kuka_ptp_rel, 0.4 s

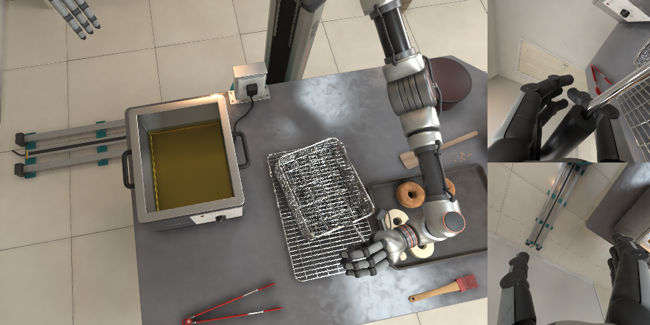R joints 103 33 -89 92 102 -98 -30, 638 -204 344, 0 0 -100, 0 100 0, 126, tips 0 -75 145, 23 74 147, 0 74 147, -23 74 147. L joints 27 56 13 39 129 -72 -69, 614 720 186, 90 -44 1, -16 -35 -92, 6, tips 0 7 141, 23 -2 142, 0 -17 147, -23 -7 143. Torso joints 842. Base. Camera 805 549 1027, -24 -21 -95, -68 74 0

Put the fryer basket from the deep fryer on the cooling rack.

R: PTP_REL {A1 -0.03, A2 -0.02, A3 -0.01, A4 -0.08, A5 -0.02, A6 0.01, A7 -0.07}
L: PTP_REL {A1 -1.29, A2 0.42, A3 0.78, A4 0.34, A5 0.57, A6 -0.38, A7 -0.03}
L: GRIP(65.9)
L: SET_thumb({thumb_x 0.0, thumb_y 26.4, thumb_z 2.1})
L: SET_index({index_x 0.0, index_y -29.5, index_z 2.4})
L: SET_middle({middle_x 0.0, middle_y -21.0, middle_z -0.1})
L: SET_ring({ring_x 0.0, ring_y -23.2, ring_z 1.7})
